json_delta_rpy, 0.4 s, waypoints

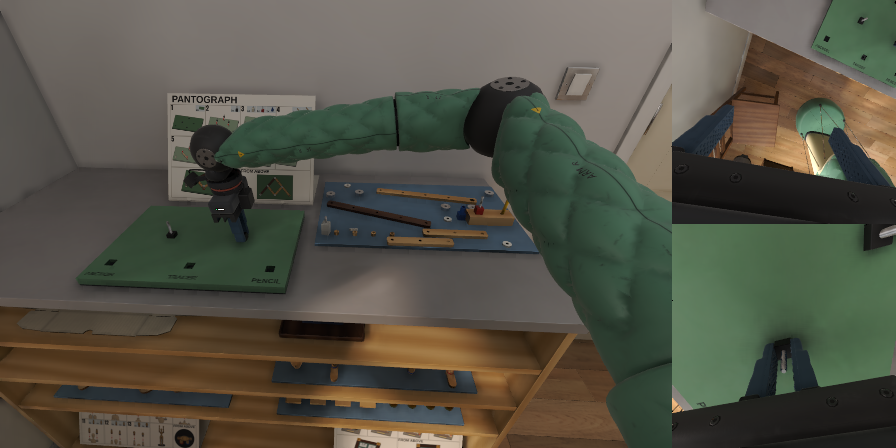R 754 144 37, 5 -7 -100, 98 -17 6, 17. L 548 542 485, 0 0 -100, 0 -100 0, 110. Base. Head -6 34. Camera 149 -4 466, 82 -10 -57, -11 -99 1

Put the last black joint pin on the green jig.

{"right": {"position": {"x": 1.6, "y": -2.1, "z": -4.5}, "rotation": {"roll": 4.0, "pitch": 2.7, "yaw": 0.2}, "grip": 0.00}, "left": {"position": {"x": 0.1, "y": 0.0, "z": 0.0}}, "base": {"forward": -0.1, "left": 0.1, "turn_left": 0.0}}
